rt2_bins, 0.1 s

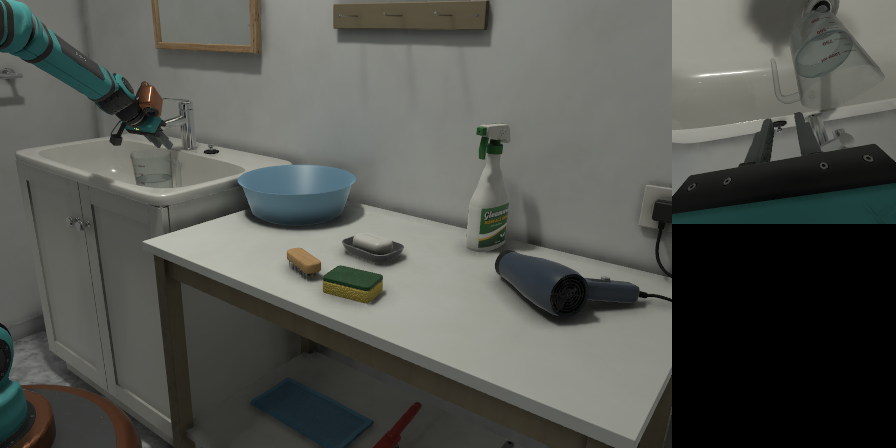R 802 -239 874, 61 -38 -70, 55 84 2, 30. Camera -881 -578 1199, 94 -9 -33, -9 -100 0

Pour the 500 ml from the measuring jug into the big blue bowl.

0 129 127 115 126 127 129 186
